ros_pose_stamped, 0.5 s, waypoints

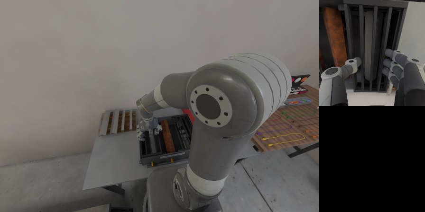R 390 144 145, 0 2 -100, 0 100 2, 61, tips 0 -41 175, 30 43 178, 0 43 178, -30 43 178. Base. Camera 20 143 789, 68 -12 -72, -18 -98 0
pose: {position: {x: 0.3896, y: 0.1441, z: 0.1449}, orientation: {x: 0.002, y: 1.000, z: 0.008, w: 0.002}}
gripper: {position: 0.0608}
thumb: {thumb_x: 0.0000, thumb_y: -0.0413, thumb_z: 0.1747}
index: {index_x: 0.0303, index_y: 0.0428, index_z: 0.1778}
middle: {middle_x: 0.0000, middle_y: 0.0428, middle_z: 0.1778}
ring: {ring_x: -0.0303, ring_y: 0.0428, ring_z: 0.1778}
base: {forward: 0.0000, left: 0.0000, turn_left: 0.000}

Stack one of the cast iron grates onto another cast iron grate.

pose: {position: {x: 0.3895, y: 0.1443, z: 0.1385}, orientation: {x: 0.002, y: 1.000, z: 0.010, w: 0.003}}
gripper: {position: 0.0636}
thumb: {thumb_x: 0.0000, thumb_y: -0.0424, thumb_z: 0.1747}
index: {index_x: 0.0303, index_y: 0.0438, index_z: 0.1777}
middle: {middle_x: 0.0000, middle_y: 0.0438, middle_z: 0.1778}
ring: {ring_x: -0.0303, ring_y: 0.0438, ring_z: 0.1778}
